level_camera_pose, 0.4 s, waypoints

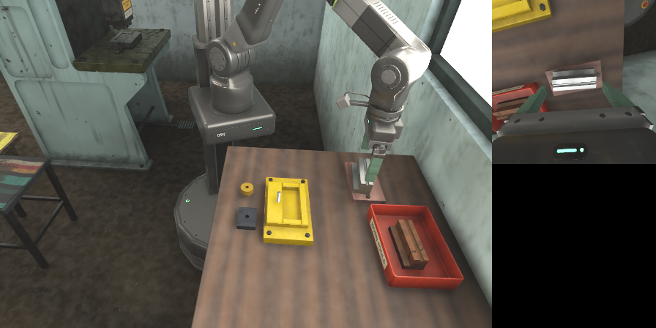R 294 489 595, 0 100 0, 20 0 98, 110. Camera 568, 0 65 76, 100 0 0
R574622399500600500520500598110

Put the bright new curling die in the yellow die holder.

R574632399500600500520500598110
